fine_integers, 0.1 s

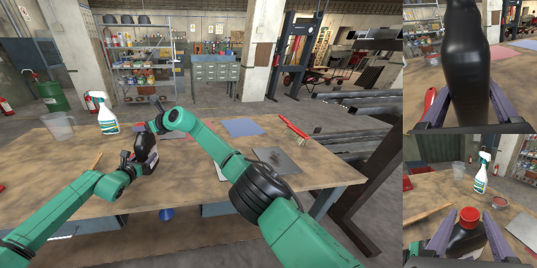R 704 150 223, 61 69 -38, 75 -66 0, 50. L 704 153 79, 93 -29 -20, -30 -95 0, 57. Camera 144 -11 513, 84 -12 -52, -14 -99 0
70448,15010,22313,-20806,-9415,-14007,5009,70376,15334,7873,22741,-3428,18467,5685

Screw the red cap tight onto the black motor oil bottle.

70492,15087,22399,-20817,-9421,-13991,1009,70424,15341,7851,22822,-3448,18419,4646
